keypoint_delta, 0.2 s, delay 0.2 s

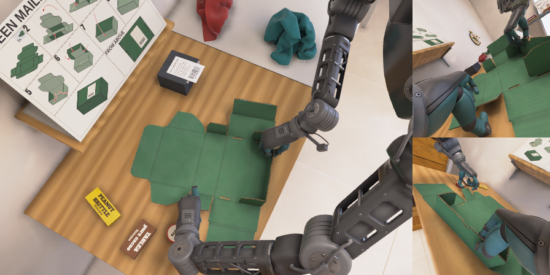R 160 1082 445, -8 99 -7, -99 -8 -6, 0, tips 17 35 123, 20 48 125, 5 45 121, -11 43 120. L -76 1101 285, 0 93 37, 2 37 -93, 29, tips 16 -16 107, 16 -77 107, 6 -43 74, -10 -40 66. Base. Camera 1138, -4 91 42, 100 4 0

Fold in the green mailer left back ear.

R501506500500500501500500501t502529486i499481490m500497498r500500500 L507518500497490542497468541t500500500i500500500m500500500r500500500 B500500500
